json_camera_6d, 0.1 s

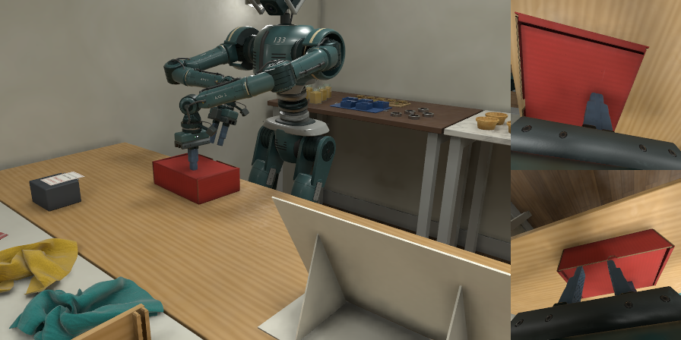R -144 -106 1700, -27 96 6, 68 23 -69, 40. L -207 -13 1559, 0 95 31, -73 21 -65, 0. Base. Camera 586, -1 -95 -32
{"right": {"position": [-0.144, -0.106, 1.700], "rotation": [0.679, 0.148, 0.719, 0.683, 0.232, -0.692], "gripper": 0.040}, "left": {"position": [-0.207, -0.013, 1.559], "rotation": [0.680, 0.227, -0.697, -0.733, 0.215, -0.646], "gripper": 0.000}, "base": [0.000, 0.000, 0.000]}

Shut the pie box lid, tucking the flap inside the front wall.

{"right": {"position": [-0.144, -0.105, 1.699], "rotation": [0.679, 0.146, 0.719, 0.684, 0.232, -0.692], "gripper": 0.040}, "left": {"position": [-0.206, -0.010, 1.560], "rotation": [0.679, 0.224, -0.699, -0.734, 0.221, -0.642], "gripper": 0.000}, "base": [0.000, 0.000, 0.000]}
